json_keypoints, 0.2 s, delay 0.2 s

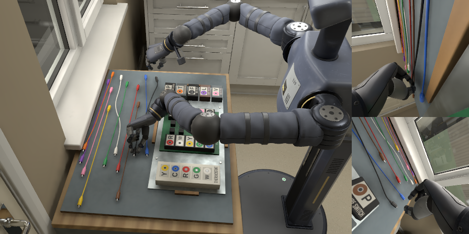R 620 -278 93, 10 -37 -93, 96 27 0, 8, tips 15 30 124, 15 63 125, 6 44 74, -10 40 66, -21 39 59. L 644 139 33, 3 83 -56, -100 4 0, 0, tips 15 -38 124, 15 -60 126, 6 -45 63, -10 -43 56, -22 -41 51. Base. Camera 445 889 977, 5 -70 -71, -100 -8 1
{"right": {"points": [608.3, -234.3, 203.9, 606.5, -282.0, 92.9, 633.8, -274.4, 92.9], "thumb": [14.7, 30.3, 124.3], "index": [15.3, 63.4, 125.1], "middle": [6.3, 43.9, 74.2], "ring": [-9.5, 39.8, 66.2], "little": [-21.1, 39.4, 59.1]}, "left": {"points": [640.3, 39.5, 100.1, 634.0, 139.6, 33.4, 654.0, 138.8, 33.4], "thumb": [15.2, -38.3, 123.8], "index": [15.4, -59.6, 126.4], "middle": [6.4, -45.4, 63.0], "ring": [-10.2, -43.3, 56.3], "little": [-22.0, -41.4, 51.3]}, "base": [0.0, 0.0, 0.000]}

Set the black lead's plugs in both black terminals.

{"right": {"points": [599.3, -213.3, 164.8, 602.2, -283.6, 66.4, 632.1, -275.6, 66.4], "thumb": [15.6, 28.3, 124.3], "index": [15.2, 64.6, 125.1], "middle": [6.3, 43.8, 73.3], "ring": [-9.6, 39.8, 65.9], "little": [-21.0, 39.4, 58.6]}, "left": {"points": [640.3, 39.5, 100.1, 634.0, 139.6, 33.4, 654.0, 138.8, 33.3], "thumb": [17.0, -52.2, 118.5], "index": [18.5, -44.3, 120.9], "middle": [6.3, -44.9, 63.4], "ring": [-10.3, -43.1, 56.3], "little": [-21.0, -40.5, 52.0]}}
